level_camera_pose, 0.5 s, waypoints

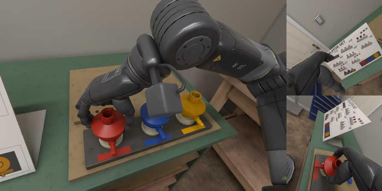R -52 248 174, 0 100 0, -99 0 10, 67, tips 15 6 125, 24 88 125, 6 89 125, -10 41 58, -21 40 52. L -450 14 -39, 0 100 0, 36 0 -93, 96, tips 15 12 123, 21 -106 124, 4 -106 125, -13 -107 122, -28 -104 102. Base. Head -22 30. Camera 346, 6 68 73, 100 -9 0
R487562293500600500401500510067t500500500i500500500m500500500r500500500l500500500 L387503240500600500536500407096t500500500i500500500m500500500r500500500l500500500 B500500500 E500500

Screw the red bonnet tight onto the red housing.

R487562294500600499459501591052t501520499i499488500m500490499r500502498l500502499 E501500
